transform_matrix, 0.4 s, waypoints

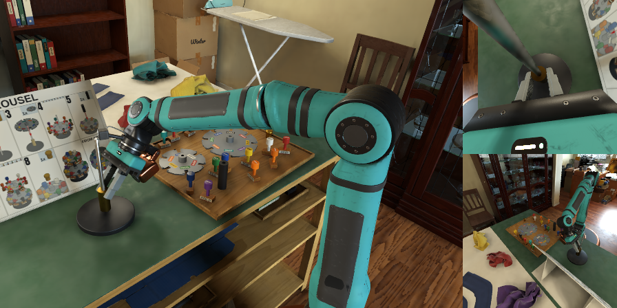R 593 313 903, -7 64 -76, 99 11 0, 27. Camera -179 600 1523, 62 -58 -53, -65 -76 7
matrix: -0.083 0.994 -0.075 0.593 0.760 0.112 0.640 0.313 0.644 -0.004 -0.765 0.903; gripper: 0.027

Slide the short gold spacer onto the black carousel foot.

matrix: -0.083 0.994 -0.073 0.593 0.761 0.111 0.640 0.313 0.644 -0.003 -0.765 0.896; gripper: 0.000
